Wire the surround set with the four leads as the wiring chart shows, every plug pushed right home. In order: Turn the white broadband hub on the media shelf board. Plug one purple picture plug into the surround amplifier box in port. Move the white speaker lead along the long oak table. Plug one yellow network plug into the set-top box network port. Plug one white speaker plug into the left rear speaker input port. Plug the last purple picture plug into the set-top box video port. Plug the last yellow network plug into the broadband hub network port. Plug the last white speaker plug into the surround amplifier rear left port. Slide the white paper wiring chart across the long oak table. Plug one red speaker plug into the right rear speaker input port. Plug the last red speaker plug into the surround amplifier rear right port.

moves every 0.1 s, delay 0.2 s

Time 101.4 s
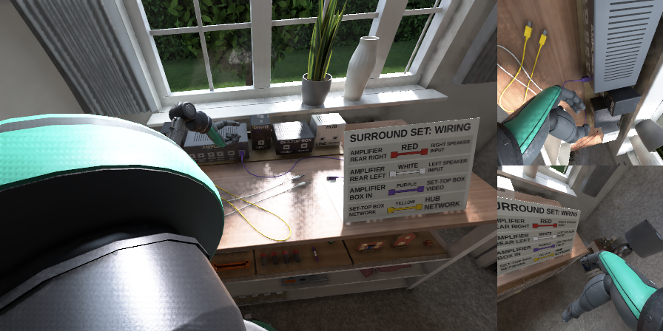C542 R608563303500600501578499562096t515488623i521606624m504606625r487607622l472604602e566579239 L488594411581516556512401510029t515475624i523431625m506431625r490459566l479461559e442592308 E552540

B536476500
B539474500
B541472500
B543471500
B545471500
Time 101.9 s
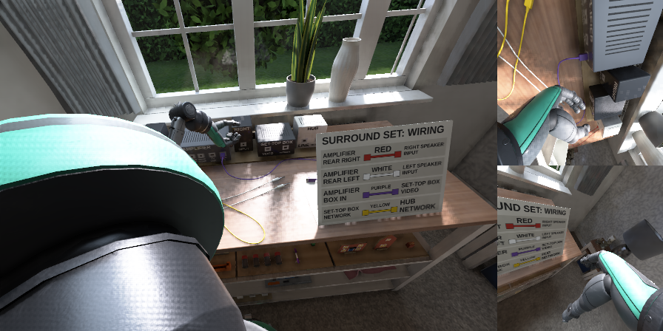C542 R608563303500600501578500562096t515488623i521606624m504606625r487607622l472604602e566579239 L487594411581516556512401510029t515475624i523431625m506431625r490459566l479461559e441592308 E552540

B545471499
L500500500499500500500 B544471499
B542472500
B540474500
B537476500
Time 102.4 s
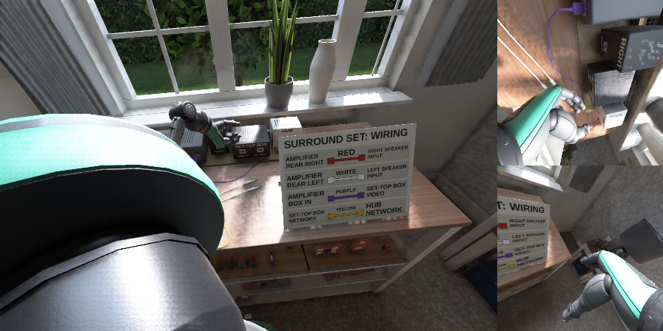C542 R608563303500600501578500562096t515488623i521606624m504606625r487607622l472604602e565579238 L487594411581516556512401511029t515475624i523431625m506431625r490459566l479461559e441592308 E552540

B533478500
B528481500
B524484500
B519488500
B513491500
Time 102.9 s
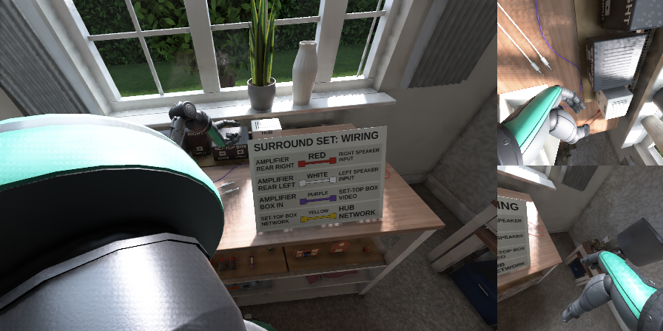C542 R608564303500600501578500562096t515488623i521606624m504606625r487607622l472604602e564579238 L487594411581516556512401511029t515475624i523431625m506431625r490459566l479461559e439592308 E552540

B507495499
hold
hold
hold
hold
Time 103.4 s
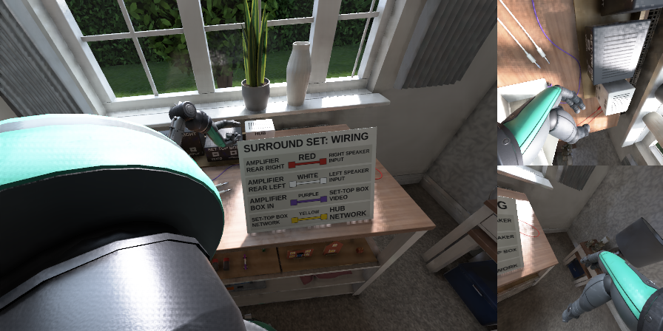C542 R608563303500600501578500562096t515488623i521606624m504606625r487607622l472604602e566579239 L487594411581516556512401511029t515475624i523431625m506431625r490459566l479461559e441592308 E552540

hold
E502500
E519504
E548510
E579517
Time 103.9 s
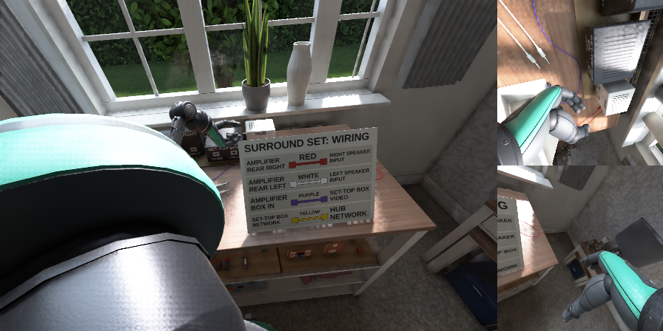C542 R608563303500600501579500562096t515488623i521606624m504606625r487607622l472604602e566579238 L488594411582516555512401511029t515475624i523431625m506431625r490459566l479461559e442592309 E552540

E596521
E592520
E567514
hold
hold
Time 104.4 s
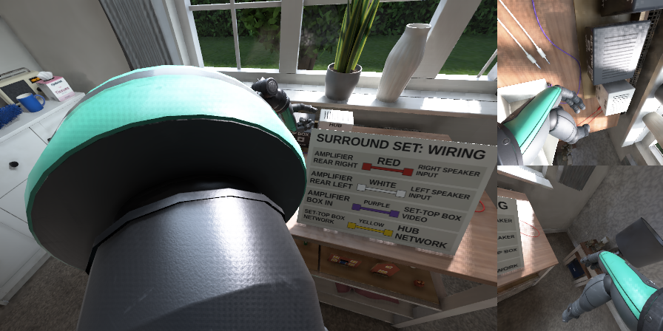C546 R627562257500600501597500525096t515488623i521606624m504606625r487607622l472604602e563578214 L560593403597516519515401505029t515475624i523431625m506431625r490459566l479461559e476591328 E575545

hold
hold
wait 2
L493501500500500502500
L484502499500500505500
L471504498501501509500
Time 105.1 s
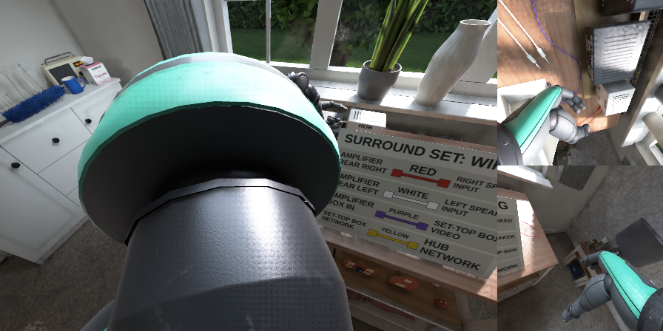C546 R629562246500600500599500517096t515488623i521606624m504606625r487607622l472604602e561578209 L574593398598516510516401504029t515475624i523431625m506431625r490459566l479461559e484591330 E580546

L461506498501502512500
L454507498500502514500
L452508497500501515500
L451508497501501516500
L451508498501502516500e473490498
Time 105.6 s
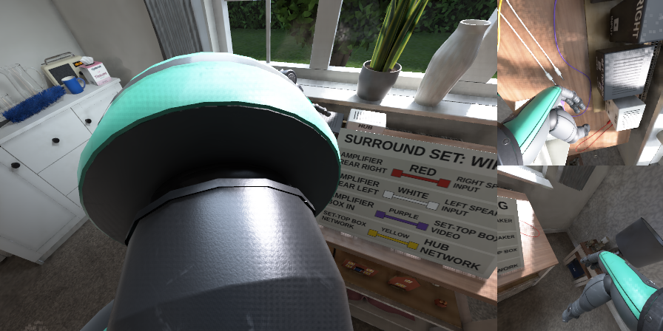C546 R629562246500600501599500517096t515488623i521606624m504606625r487607622l472604602e561578209 L558596397594533509532405503029t515475624i523431625m506431625r490459566l479461559e476589330 E580546

L452509498500502516500e473489497
L452509498500502515500e473489496
L452512499501501516500e468483497
L453514500501501516500e468481497
L454515501501502516500e475484495
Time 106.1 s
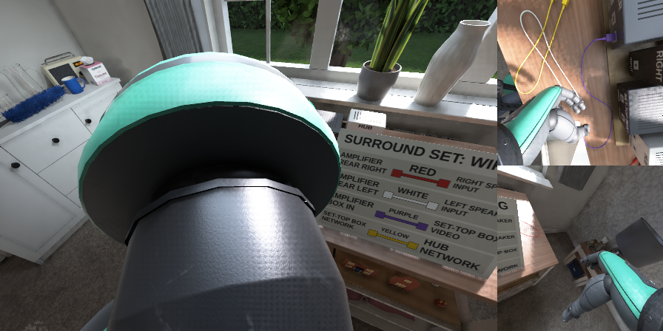C546 R629562246500600501599500517096t515488623i521606624m504606625r487607622l472604602e561578209 L532602396582557507557418500029t515475624i523431625m506431625r490459566l479461559e462585328 E580546

L455518502500502516500e481488494
L455519503500501516500e483489494
L455519502501501515500e483489493
L455519502501501515500e483488493
L455519502501501516500
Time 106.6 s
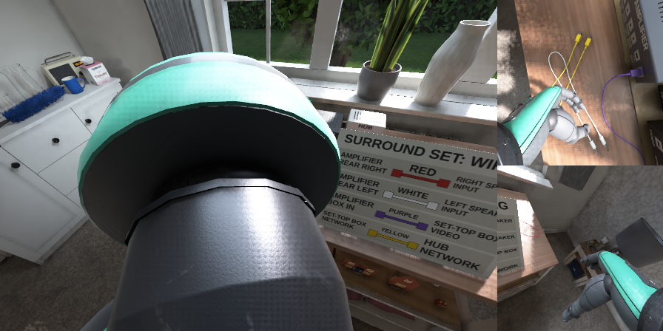C546 R629562246500600501599500517096t515488623i521606624m504606625r487607622l472604602e561578209 L507612397562578506578438497029t515475624i523431625m506431625r490459566l479461559e449577325 E580546

L455519502501502516500
L456518502501502516500
L456515499501501516500e491494492
L456511495501501516500e489493489
L456504488501501515500e485489486
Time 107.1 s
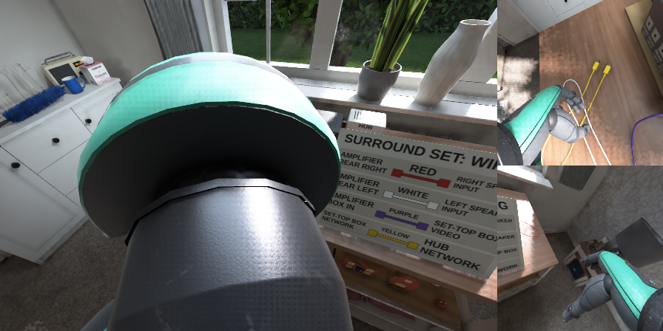C546 R629562246500600500599500517096t515488623i521606624m504606625r487607622l472604602e561578209 L482622398538592506592462494029t515475624i523431625m506431625r490459566l479461559e441571321 E580546

L457499484501501515500e483488483
L458496482501501515500e489499477
L462495482501501514500e494505475
L472496486500501510500e497507478
L481498491500501507500e500507486
